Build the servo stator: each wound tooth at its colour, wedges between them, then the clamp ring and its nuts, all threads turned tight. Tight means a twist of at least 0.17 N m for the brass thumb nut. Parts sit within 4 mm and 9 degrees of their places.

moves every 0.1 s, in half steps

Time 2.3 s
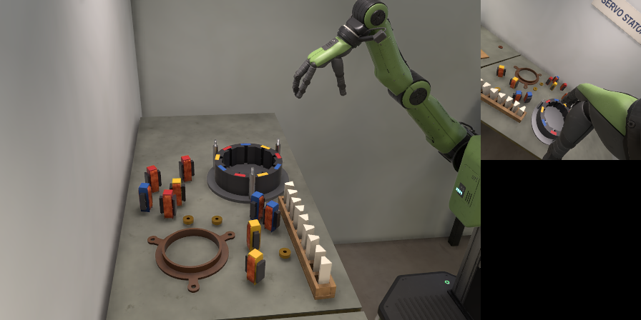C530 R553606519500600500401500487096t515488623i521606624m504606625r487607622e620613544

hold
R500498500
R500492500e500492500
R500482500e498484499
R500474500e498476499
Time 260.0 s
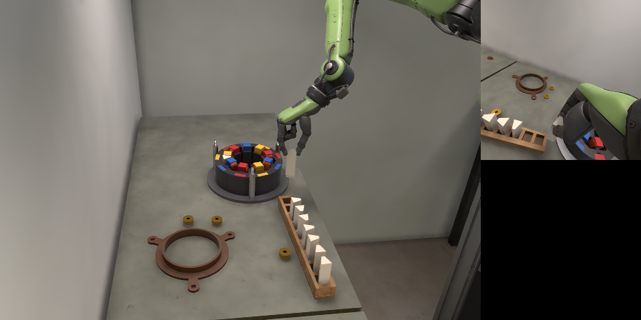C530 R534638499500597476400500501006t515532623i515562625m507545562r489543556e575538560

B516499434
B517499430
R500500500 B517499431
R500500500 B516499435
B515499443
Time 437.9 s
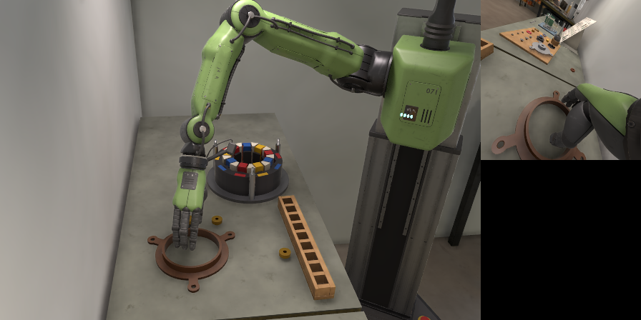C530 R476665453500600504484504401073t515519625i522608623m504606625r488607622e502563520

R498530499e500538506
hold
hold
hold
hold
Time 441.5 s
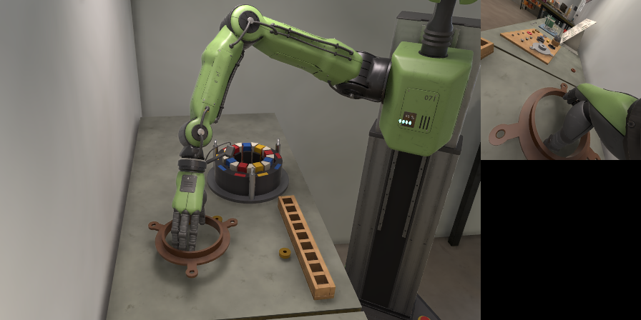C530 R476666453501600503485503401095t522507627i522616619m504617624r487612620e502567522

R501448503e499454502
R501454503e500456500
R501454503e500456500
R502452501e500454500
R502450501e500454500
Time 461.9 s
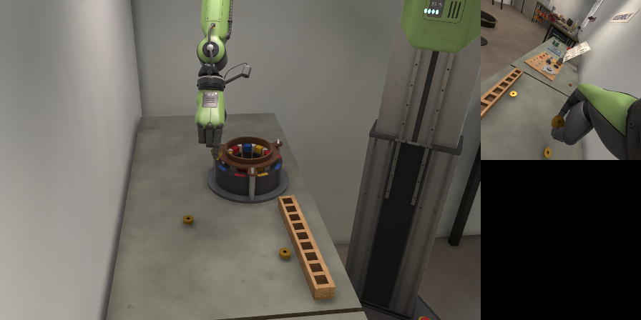C530 R487627479500600500495500400011t517529624i516565625m507545563r490543556e496521547

hold
hold
R501498498
Rt500516496
hold
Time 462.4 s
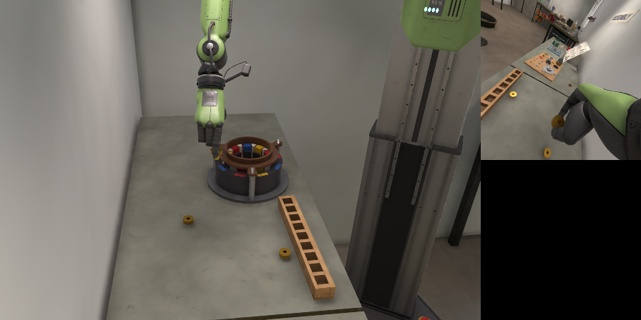C530 R487626479500600500495500400011t517529624i516565625m507545563r490543556e496521547

B500500506
B500500520
B500500535
B500500540
R502498494 B500500530
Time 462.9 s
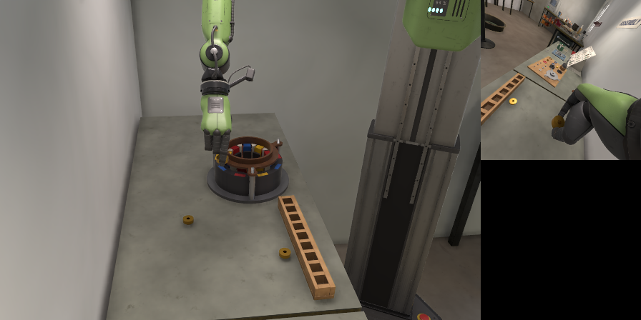C530 R491626468500600500504500400011t516529624i516565625m507545563r490543556e495521536

hold
R500500504
hold
hold
hold
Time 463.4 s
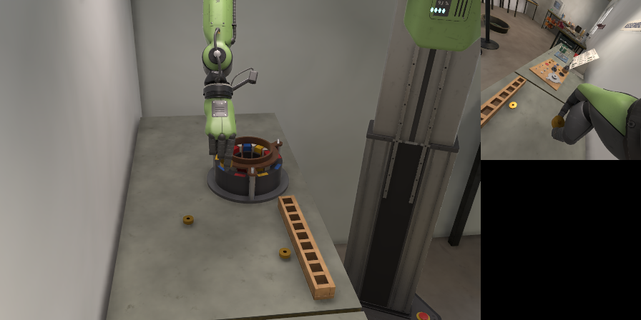C530 R493626465500600500506500400011t516529624i516565625m507545563r490543556e495521533

hold
hold
R500498500
hold
hold
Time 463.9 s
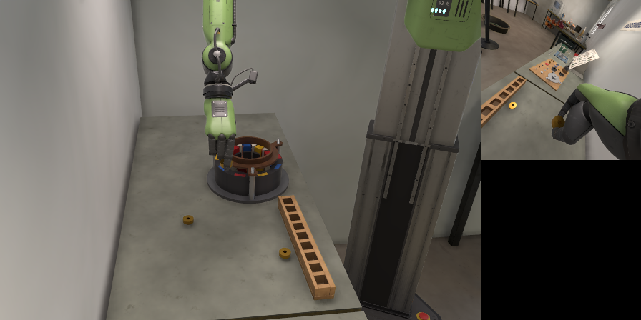C530 R493626465500600500506500400011t516529624i516565625m507545563r490543556e495521533

R504508506500510500500
R510516514498520499500
R513522524497528501500
R515524529497534501500
R515524533498536499500
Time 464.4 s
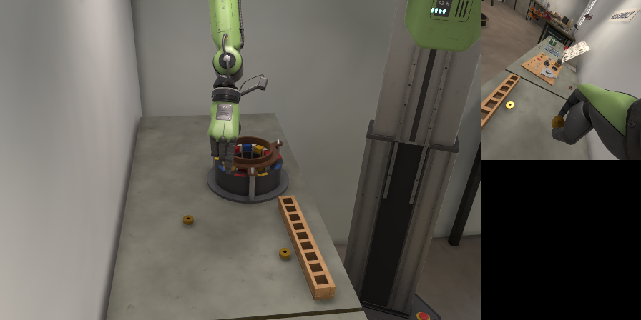C530 R495631469500600499486499401011t516529624i516565625m507545563r490543556e495526540

R515522533498538499500
R517520534497538501500
R517518534499536502500
R517516536500536500500
R516514538500536500500t503516495
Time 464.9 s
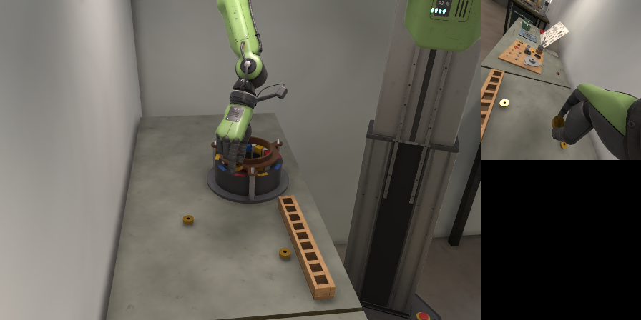C530 R499636478499600497454497412011t516529624i516565625m507545563r490543556e498536552

R516512538500538500500
R518510539500538500500
R517508540500536500500
R517506540500536500500e530542547
R517506540501536498500t500516495i502484495e532542546
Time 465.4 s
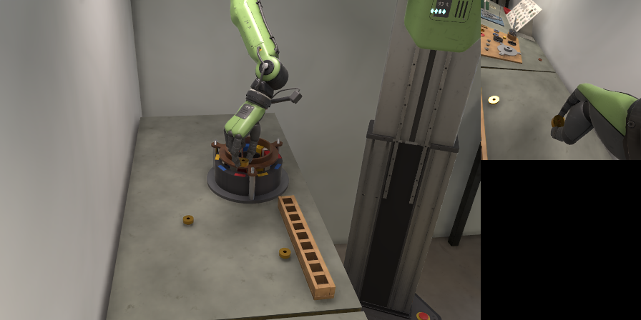C530 R504639489498600497426497433011t518529624i516565625m507545563r490543556e504547564

R518504539501536498500e534542540
R516504538501538498500e534542536
R516504538501538498500
R518504539503536499500
R518502537503534499500
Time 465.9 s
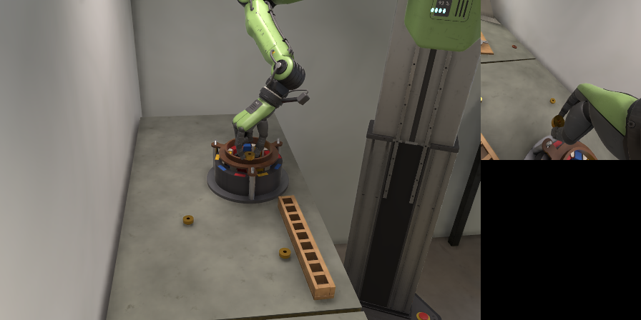C530 R507640498499600498409498459011t517529624i515565625m507545563r490543556e513558574

R513502528503528499500
R510502519502518501500
R505502510502510501500
R501500503
R500500500500500500500
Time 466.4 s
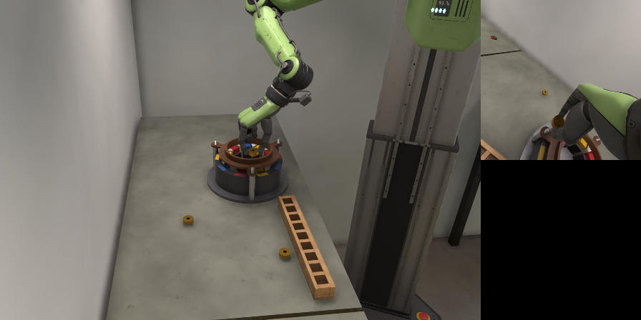C530 R510640504499600500403499476011t517529624i515565625m507545563r490543556e518564577

hold
hold
hold
R503504499t499516495
R503516499e498516499
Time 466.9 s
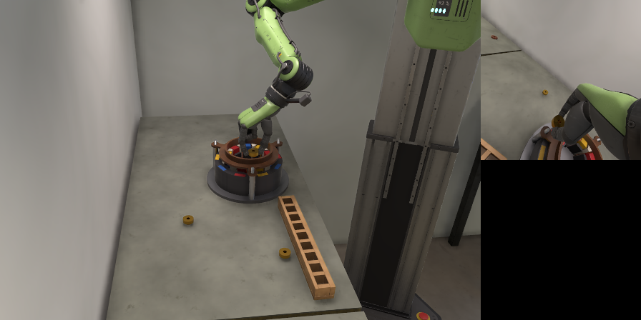C530 R510641504499600500403499476011t517529624i515565625m507545563r490543556e519564577

R500530500e494526498
R500536500e494532498
R500528500e498526499
hold
hold
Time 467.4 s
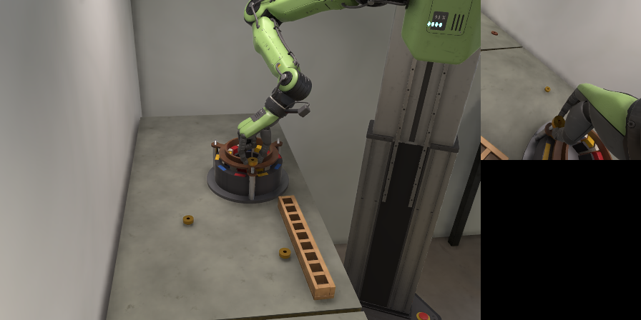C530 R510647504499600500403499476011t515529624i515565625m507545563r490543556e518570577

hold
hold
hold
R503490499497500501500t502516495
R503482497496500500500
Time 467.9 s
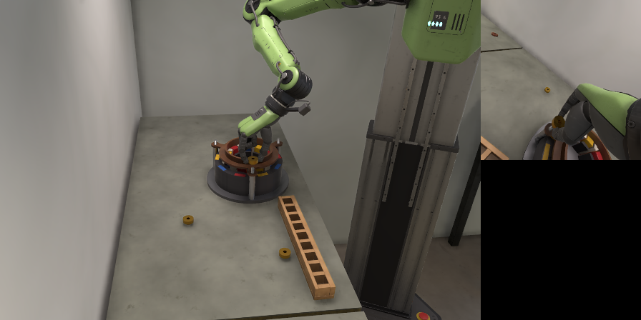C530 R510647504499600499403499476011t515529624i515565625m507545563r490543556e517569577

R503486497
hold
hold
hold
hold
hold
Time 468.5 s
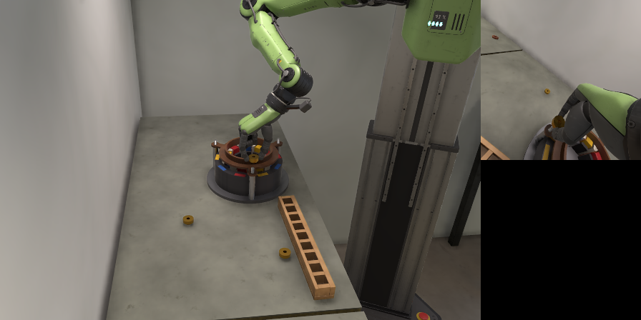C530 R510645503499600498403498476011t515529624i515565625m507545563r490543556e515566575

hold
R502502501
hold
R500504500e498504499
R500506500e496506499
R500508500e498508499
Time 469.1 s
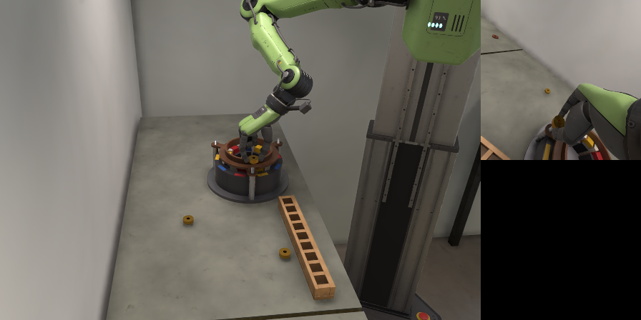C530 R510646503499600498403498476011t515529624i515565625m507545563r490543556e515567575

R500506500e498508499
R502508501e500510500
R502508501e500510500
R500508500e498510499
R500510500t503516495e500510500
